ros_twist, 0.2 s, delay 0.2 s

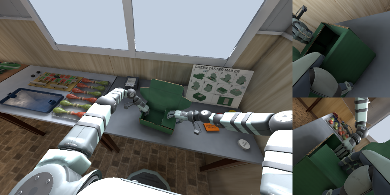R 493 -89 80, 7 34 -94, 19 92 35, 57, tips 13 5 105, 17 74 105, 3 75 105, -10 74 102. L 532 114 19, -2 -7 -100, 26 96 -7, 4, tips 12 -25 104, 17 -42 105, 3 -41 104, -11 -39 102. Base. Camera 131 16 697, 64 14 -76, 21 -98 0

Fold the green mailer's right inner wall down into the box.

right_twist: {linear: {x: -0.002, y: -0.004, z: -0.045}, angular: {x: -0.57, y: 0.12, z: 0.00}}
right_gripper: {position: 0.049}
right_thumb: {thumb_x: 0.001, thumb_y: -0.013, thumb_z: 0.000}
right_index: {index_x: 0.000, index_y: -0.017, index_z: 0.000}
right_middle: {middle_x: -0.001, middle_y: -0.016, middle_z: 0.000}
right_ring: {ring_x: 0.000, ring_y: -0.017, ring_z: 0.000}
left_twist: {linear: {x: 0.000, y: 0.002, z: 0.000}, angular: {x: 0.00, y: 0.00, z: 0.00}}
left_gripper: {position: 0.000}
left_thumb: {thumb_x: 0.000, thumb_y: 0.000, thumb_z: 0.000}
left_index: {index_x: 0.000, index_y: 0.000, index_z: 0.000}
left_middle: {middle_x: 0.000, middle_y: 0.000, middle_z: 0.000}
left_ring: {ring_x: 0.000, ring_y: 0.000, ring_z: 0.000}
cmd_vel: {linear: {x: 0.000, y: 0.000}, angular: {z: 0.00}}
